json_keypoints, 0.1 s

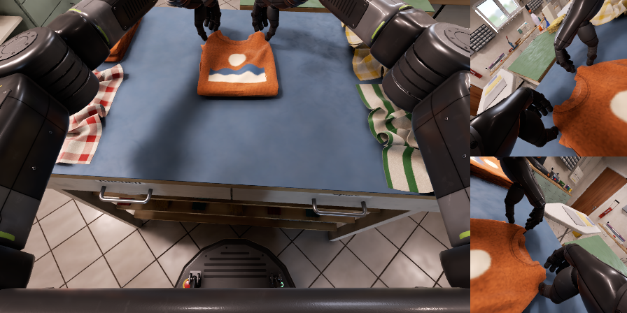R 738 -83 894, 8 6 -100, 83 56 10, 30, tips 15 24 124, 21 70 125, 4 70 125, -12 70 122, -28 72 110. L 743 74 892, 8 -5 -100, -84 54 -10, 30, tips 14 -24 125, 21 -70 126, 4 -70 126, -13 -70 122, -27 -72 109. Base. Head 0 56. Camera 114 0 1297, 47 0 -88, 0 -100 0
{"right": {"points": [728.8, -90.2, 1013.6, 717.6, -97.2, 891.7, 759.0, -69.2, 896.6], "thumb": [15.1, 24.5, 124.4], "index": [21.1, 69.6, 125.5], "middle": [4.0, 69.6, 125.4], "ring": [-12.4, 70.2, 121.6], "little": [-27.6, 72.1, 109.6]}, "left": {"points": [733.2, 80.3, 1011.5, 722.0, 87.6, 889.6, 763.9, 60.4, 894.5], "thumb": [14.5, -24.4, 124.5], "index": [21.3, -69.5, 125.6], "middle": [3.6, -69.6, 125.6], "ring": [-12.7, -70.2, 121.7], "little": [-27.3, -71.9, 109.4]}, "base": [0.0, 0.0, 0.000], "head": [-0.002, 0.979]}

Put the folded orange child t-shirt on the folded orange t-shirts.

{"right": {"points": [737.7, -97.0, 1012.7, 730.0, -102.5, 890.3, 772.8, -73.5, 897.4], "thumb": [15.2, 23.3, 124.4], "index": [21.1, 70.5, 125.5], "middle": [3.9, 71.1, 125.4], "ring": [-12.4, 71.2, 121.6], "little": [-27.6, 72.7, 109.6]}, "left": {"points": [741.6, 88.3, 1011.0, 733.5, 93.4, 888.6, 776.9, 65.3, 895.7], "thumb": [14.5, -23.3, 124.5], "index": [21.3, -71.0, 125.6], "middle": [3.6, -71.1, 125.6], "ring": [-12.7, -70.7, 121.7], "little": [-27.3, -73.0, 109.4]}, "head": [0.000, 0.978]}
